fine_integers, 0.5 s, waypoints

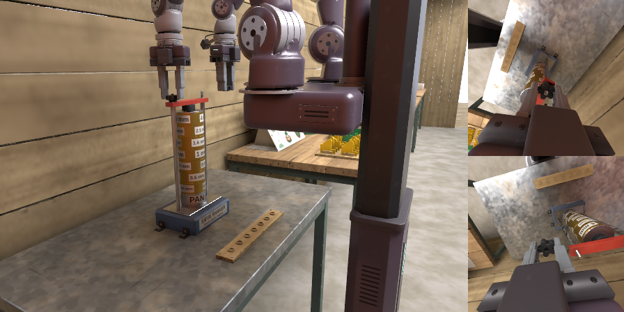R 337 -82 1160, -1 0 -100, 3 100 0, 33. L 380 120 1149, -1 0 -100, 94 33 -1, 33. Base. Camera -234 829 1210, 50 -83 -24, -86 -51 -2
33727,-8247,116029,-477,-31341,32,3283,37957,12022,114925,-18109,-25567,8,3285,0,0,0

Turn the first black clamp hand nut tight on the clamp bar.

33738,-8254,116033,-478,-31343,23,2236,37927,11977,114872,-29001,-11942,107,2192,-1,1,0
